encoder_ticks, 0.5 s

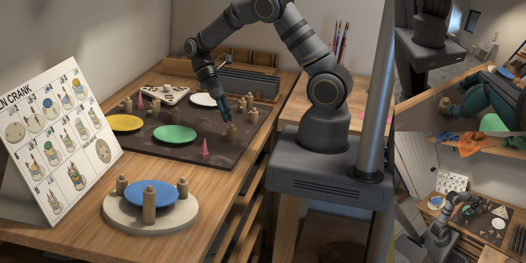R joints 8 36 -16 97 20 91 -135, 344 -84 956, -37 -15 -92, -37 93 0, 39, tips 13 14 104, 18 65 106, 4 65 106. Torso joints 589. Base. Camera -5 1542 1589, 24 -89 -39, -96 -28 6
2137,2458,1870,3150,2275,3087,509,39,13,14,104,18,65,106,4,65,106,589,0,0,2048

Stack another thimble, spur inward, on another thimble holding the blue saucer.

2143,2481,1873,3169,2274,3047,491,39,13,14,104,17,66,106,4,66,106,589,0,0,2048
